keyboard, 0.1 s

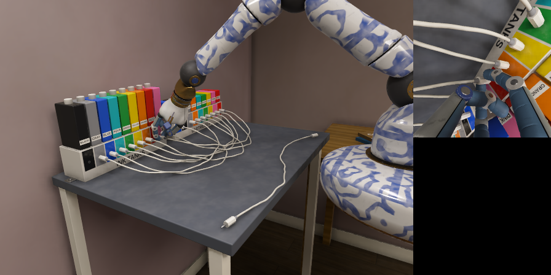R -154 297 937, -45 82 34, -66 -57 49, 20, tips 0 28 103, 13 3 148, -12 5 148. Base. Camera 352, -1 31 95, 100 4 0

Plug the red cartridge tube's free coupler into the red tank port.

> a3 f1 w1 x15
